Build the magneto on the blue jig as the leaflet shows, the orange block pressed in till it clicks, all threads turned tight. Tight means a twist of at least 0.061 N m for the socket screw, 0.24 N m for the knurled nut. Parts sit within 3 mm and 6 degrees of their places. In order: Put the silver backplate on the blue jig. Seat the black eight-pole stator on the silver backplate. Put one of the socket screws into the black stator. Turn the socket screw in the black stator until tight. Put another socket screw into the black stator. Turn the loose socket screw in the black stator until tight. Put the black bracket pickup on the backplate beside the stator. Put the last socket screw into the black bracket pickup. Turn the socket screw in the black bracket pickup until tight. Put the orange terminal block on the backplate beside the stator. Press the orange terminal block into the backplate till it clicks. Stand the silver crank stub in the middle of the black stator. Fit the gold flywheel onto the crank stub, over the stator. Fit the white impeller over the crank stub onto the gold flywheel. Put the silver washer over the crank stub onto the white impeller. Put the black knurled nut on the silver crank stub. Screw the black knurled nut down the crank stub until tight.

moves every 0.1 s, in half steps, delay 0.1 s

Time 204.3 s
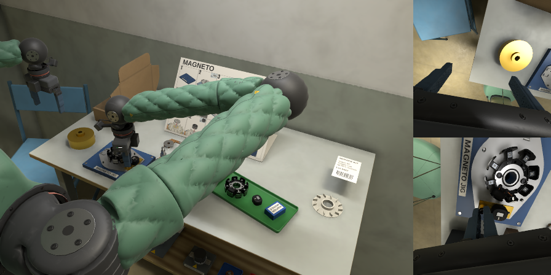C536 R438698474500600500504500600014e548603428 L359673523500600500590500457110e244619471

hold
R500498497500472500500
R500496497500426500500
R500496497501396501500e497504503
R500498497501388501500
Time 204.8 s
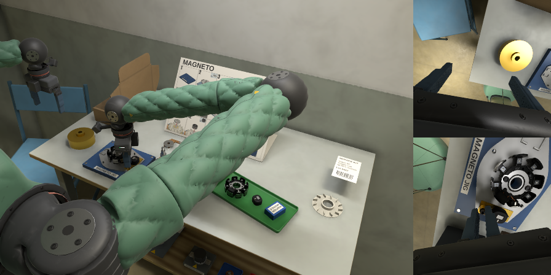C536 R438698474500600500460500592013e548603428 L359674523500600500590500457110e244619471

R501498499500386500500e494502505
R501498499500388500500
R500496497500388500500e494500505
R502498496500388500500
R500498497500388500500
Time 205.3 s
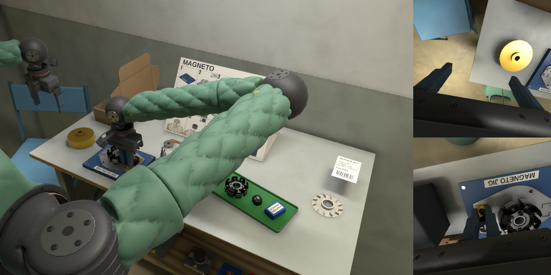C536 R438698474500600500402500521013e548602428 L359674523500600500590500457110e244619471

R501498499500388500500e494502505
R501496499500386500500
R500496497501388501500
R500498497501386501500e500508503
R501498499500388500500
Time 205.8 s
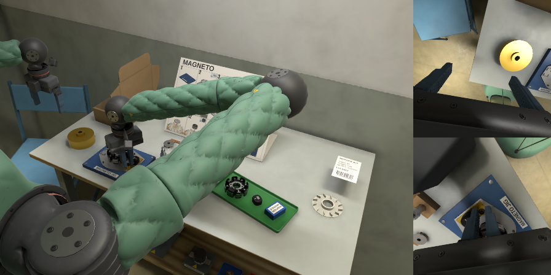C536 R438698474500600500440500420013e548602428 L359673523500600500590500457110e244619471

R500498497500388500500e493502507
R500498497500388500500
R500496497500388500500
R500496497500388500500e494502505
R502498496500388500500
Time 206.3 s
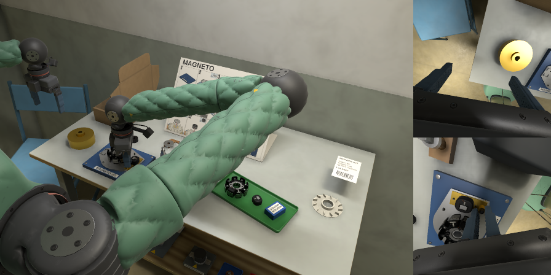C536 R438698474500600500530500404013e547601428 L359674523500600500590500457110e244619471

R501498499500388500500
R501498499500390500500e498506504
R500498497500390500500
R500496497500386500500e494500505
R500498497500386500500
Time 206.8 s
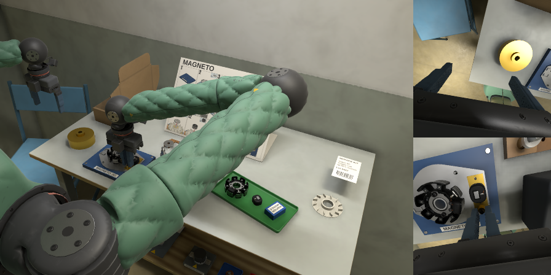C536 R438698474500600500597500477013e547601428 L360673523500600500590500457110e244619471

R501496499500388500500
R500496497500388500500e498506504
R500498497500388500500
R500498497500404500500e493500507
R501498499500448500500
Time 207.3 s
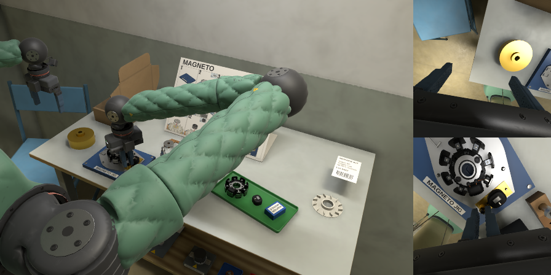C536 R438698474500600500564500577013e547601428 L360674523500600500590500457110e244619471

R501496499500484500500
hold
hold
R500498497500500500487
hold
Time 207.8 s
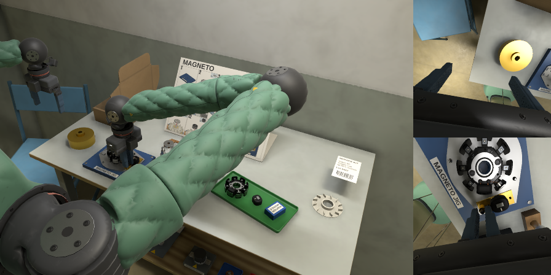C536 R438698474500600500558500581009e547600428 L359673523500600500590500457110e244619471

hold
hold
R500496497501518501500
R500498497501560501500
R500498497500596500500
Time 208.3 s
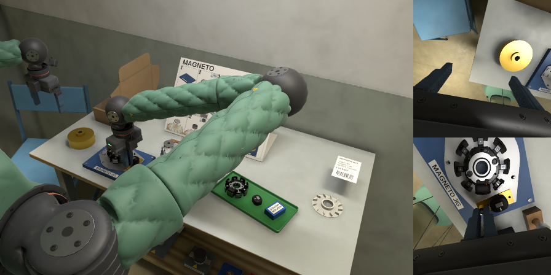C536 R438698474500600500573500569007e548601428 L359674523500600500590500457110e244619471

R500498497500612500500e493504507
R500498497500610500500
R501498499500612500500
R501498499500614500500e500506503
R501498499500614500500
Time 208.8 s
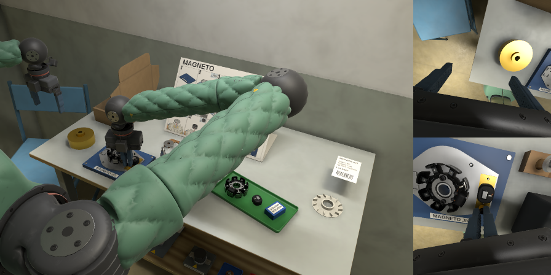C536 R438698474500600500596500472007e548601428 L359674523500600500590500457110e244619471

R500498497500614500500
R500498497500610500500e498510504
R500498497500610500500
R500498497500614500500e494502505
R500498497500614500500
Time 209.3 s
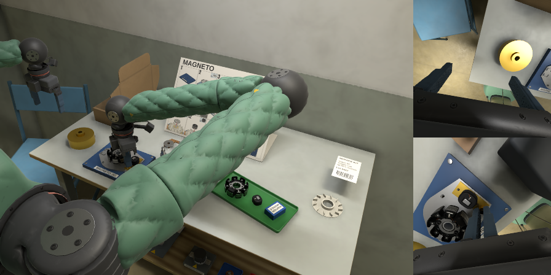C536 R438698474500600500514500401007e548601428 L360674523500600500590500457110e244619471

R500498497500612500500
R502498496500612500500
R502498496500614500500e494504505
R500498497500612500500
R500498497500614500500
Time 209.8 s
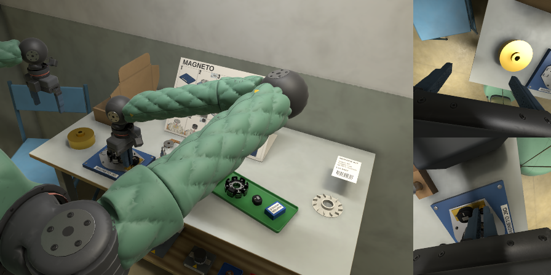C536 R438698475500600500421500438007e548601428 L359673523500600500590500457110e244619471

R500498497500612500500e498508504
R500498497500612500500
R500498497500612500500
R500498497500612500500e498510504
R500498497500610500500
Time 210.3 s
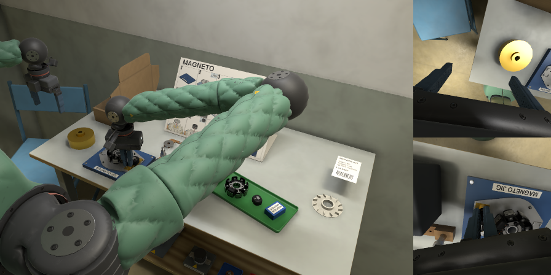C536 R438698475500600500407500537007e548603428 L360673523500600500590500457110e244619471

R500498497500612500500e493502507
R500498497500612500500
R500498497500612500500
R500498497500612500500e498510504
R500498497500604500500
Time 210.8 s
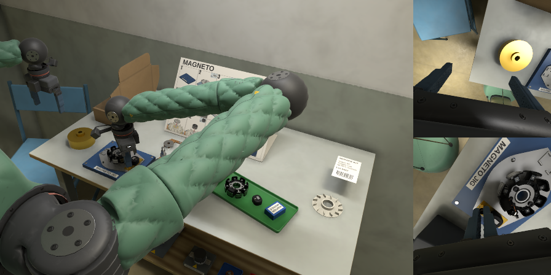C536 R438699474500600500475500597007e548603428 L359674523500600500590500457110e244619471

R500498497500566500500
hold
hold
hold
R500498497500500500510
R500498497500500500506
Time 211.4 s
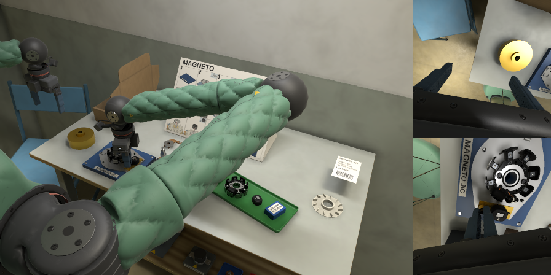C536 R438699474501600500504500600007e548603428 L359674523500600500590500457110e244619471

hold
hold
R501496499499476501500
R500496497499432501500e496502504
R500496497501398501500
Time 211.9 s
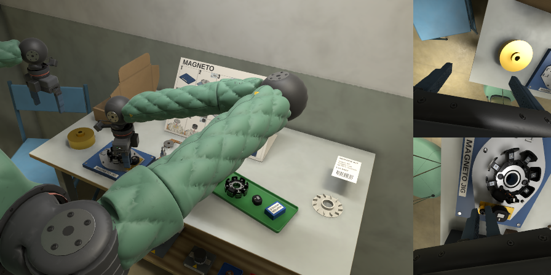C536 R438699474500600499481501598013e548603428 L359674523500600500590500457110e244619471

R500498497501388501500e494504505
R503498497500388500500
R501498499500388500500e493500507
R500498497501390501500
R500496497501388501500
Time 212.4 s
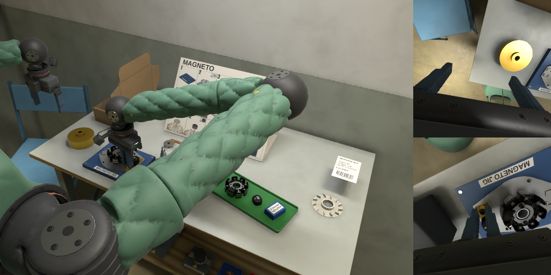C536 R438699474500600499410500543013e548602428 L359674523500600500590500457110e244619471

R503498497500388500500e494502505
R501498499500386500500
R500496497500390500500
R500496497501390501500e496504504
R500498497501386501500
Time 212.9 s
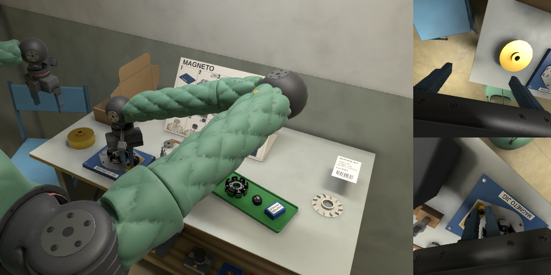C536 R438698474500600499417500444013e548602428 L359674523500600500590500457110e244619471

R501498499500386500500
R500498497500388500500e493502507
R500498497500390500500
R500496497500386500500
R501496499501386501500e496506504
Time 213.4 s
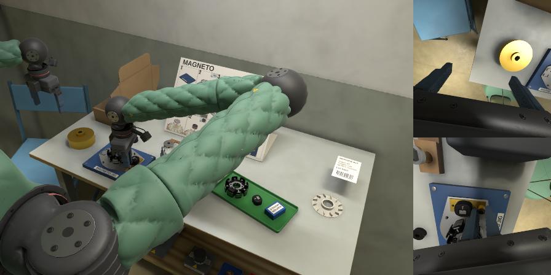C536 R438698474500600500518500402013e547602428 L359674523500600500590500457110e244620471

R501498499501388501500
R500498497500386500500
R500498497500388500500e493502507
R500496497500388500500
R500496497500386500500
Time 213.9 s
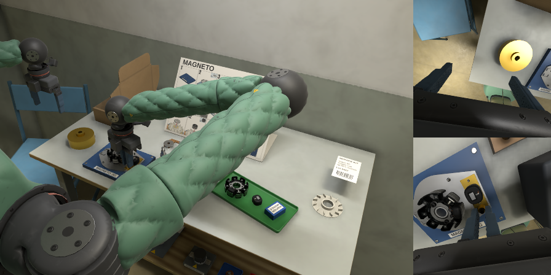C536 R438699475500600500589500455013e547601428 L360673523500600500590500457110e244619471

R500498497500386500500e498506504
R501498499500386500500
R501496499500390500500
R500498497500388500500e494504505
R502498496500400500500
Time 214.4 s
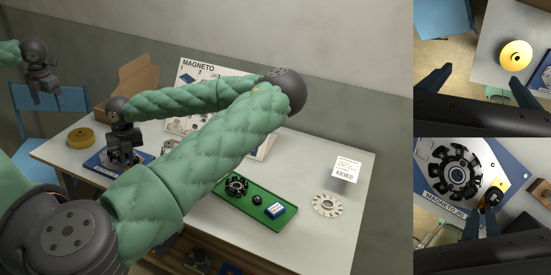C536 R438698474500600500584500555013e547601428 L359674523500600500590500457110e244619471

R500498497500440500500
hold
hold
R501496499500500500487
hold
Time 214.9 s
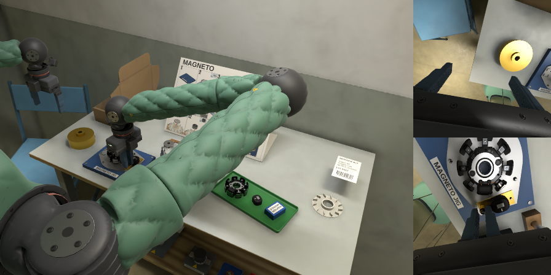C536 R438699474500600500558500581013e547601428 L359674523500600500590500457110e244620471

hold
hold
R500498497501502501500
R500498497501534501500
R502498496500578500500e494504505
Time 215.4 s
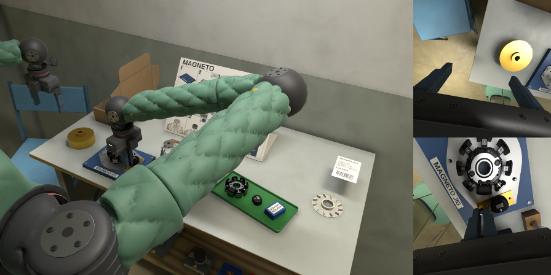C536 R438698475500600500566500575007e548601428 L359674523500600500590500457110e244620472

R502498496500604500500
R502498496500612500500
R500498497500614500500e497510506
R501498499500614500500
R500498497500612500500e493502507
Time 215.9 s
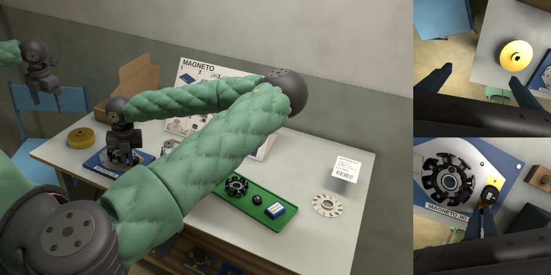C536 R438698475500600500599500485007e548601428 L360673523500600500590500457110e244619471

R500498497500614500500
R500498497500614500500
R500498497500612500500e497510506
R500498497500612500500
R500498497500614500500e498504504
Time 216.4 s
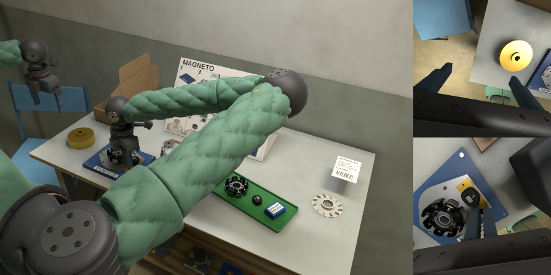C536 R438698474500600500546500411007e548601428 L360673523500600500590500457110e244619471

R500498497500614500500
R500498497500612500500
R500498497500614500500e498508504
R501498499500612500500
R501498499500614500500e500506503
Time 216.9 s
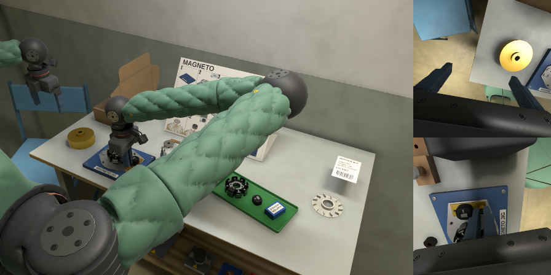C536 R438698474500600500438500422007e548602428 L359673523500600500590500457110e244619471

R501498499501612501500
R501498499500612500500e496504504
R500498497500614500500
R500498497501612499500
R500498497501612499500
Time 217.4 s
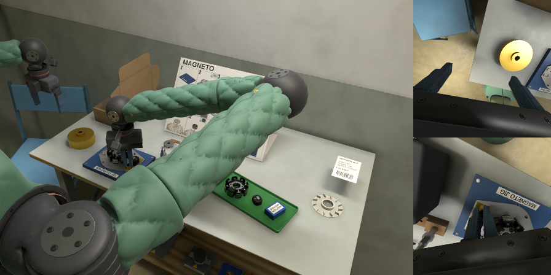C536 R438699474500600500401500515007e548602428 L359674523500600500590500457110e244620472

R500498497500614500500e498508504
R500498497500614500500
R500498497500612500500
R500498497500612500500e498510504
R500498497500612500500
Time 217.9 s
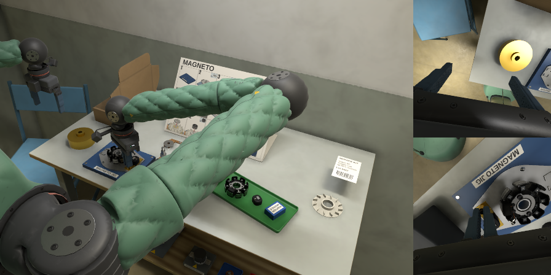C536 R438699475500600500464500593007e548603428 L359674523500600500590500457110e244619471

R500498497500590500500e494502505
R500498497500546500500
R500498497500514500500
hold
hold
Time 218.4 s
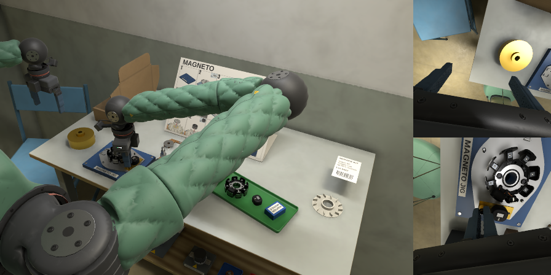C536 R438699475500600500504500600007e548603428 L359673523500600500590500457110e244620471

R502498496500500500510
R502498496500500500506
hold
hold
R501498501500480500500
R500498500500436500500
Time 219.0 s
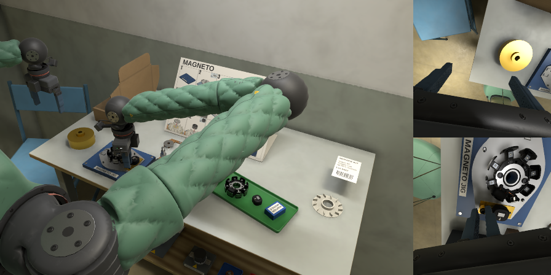C536 R438699474500600500499500600012e548603428 L359673523500600500590500457110e244620472

R500496497501402501500
R500498497501392501500e496502504
R501498499500390500500
R501496499500392500500
R500498497500390500500e498506504
